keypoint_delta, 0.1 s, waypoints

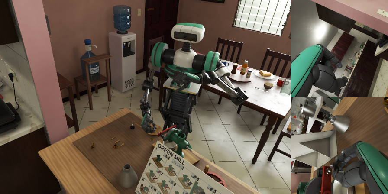R 86 886 1050, 67 2 -74, -68 42 -60, 8, tips 16 34 124, 24 56 125, 7 57 125, -10 43 56, -22 42 51. L 180 543 997, -71 57 -41, 69 69 -24, 13, tips 15 -27 124, 15 -66 126, 7 -43 74, -10 -40 66, -22 -39 59. Base. Camera 1026, 2 52 85, 100 -4 0

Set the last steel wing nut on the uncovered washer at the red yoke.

R504503501492495494503488503t501512497i499495498m499495497r500500500l501500500 L500500500503503499496497501t500500500i500500500m500500500r501501500l501500499 B500500500
